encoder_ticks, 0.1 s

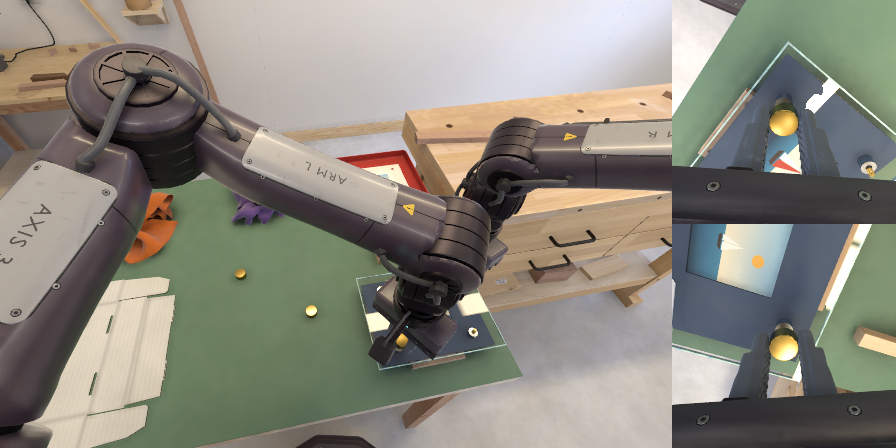R joints 115 40 -131 107 -62 11 -153, 465 -213 73, 0 0 -100, 81 59 0, 22. L joints 103 -8 -108 101 -69 9 154, 326 -102 72, 0 0 -100, 69 72 0, 22. Torso joints 715. Base. Head 2 50. Camera 133 0 602, 64 2 -77, 4 -100 0
3361,2505,556,3267,1348,2177,308,22,3219,1960,825,3192,1263,2151,3805,22,715,0,0,2048,2072,2617

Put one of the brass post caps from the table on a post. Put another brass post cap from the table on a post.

3349,2502,552,3261,1357,2169,301,0,3208,1958,816,3189,1269,2140,3805,0,715,0,0,2048,2071,2617
